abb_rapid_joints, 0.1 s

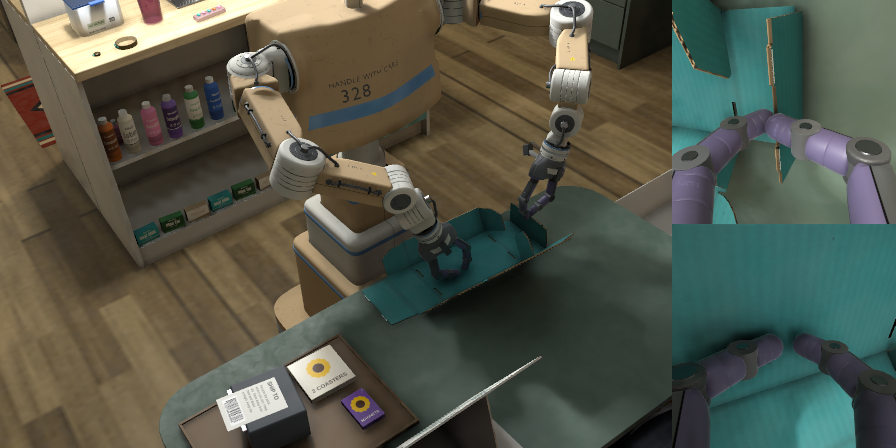R joints 85 18 -109 85 -41 -2 70, 438 -47 17, 13 44 -89, 6 89 45, 6, tips 0 -9 142, 0 14 147. L joints 92 28 -103 83 -63 12 51, 440 168 68, -3 -31 -95, 8 95 -31, 0, tips 0 -4 138, 0 -14 147. Torso joints 414. Base. Camera 1370 -875 1196, -67 38 -64, 56 83 -9
T_ROB_R: MoveAbsJ [84.6,17.9,-108.9,84.9,-41.0,-2.2,70.4], vmax, fine, tool0;
T_ROB_R: g_MoveTo 6.2;
T_ROB_R: Set_thumb [0.0,-8.9,141.7];
T_ROB_R: Set_index [0.0,13.9,146.6];
T_ROB_L: MoveAbsJ [91.7,28.3,-102.5,82.6,-62.9,12.4,51.2], vmax, fine, tool0;
T_ROB_L: g_MoveTo 0.0;
T_ROB_L: Set_thumb [0.0,-3.5,137.6];
T_ROB_L: Set_index [0.0,-13.6,146.7];
Set_torso [413.5];
Set_base [0.0,0.0,0.0];

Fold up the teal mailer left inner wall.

T_ROB_R: MoveAbsJ [83.3,17.5,-109.9,83.9,-40.8,-2.6,69.6], vmax, fine, tool0;
T_ROB_R: g_MoveTo 48.2;
T_ROB_R: Set_thumb [0.0,-51.5,149.8];
T_ROB_R: Set_index [0.0,14.3,145.9];
T_ROB_L: MoveAbsJ [91.6,26.1,-103.9,81.3,-64.1,10.5,51.8], vmax, fine, tool0;
T_ROB_L: g_MoveTo 0.2;
T_ROB_L: Set_thumb [0.0,-2.5,140.2];
T_ROB_L: Set_index [0.0,9.8,135.3];
Set_torso [412.1];
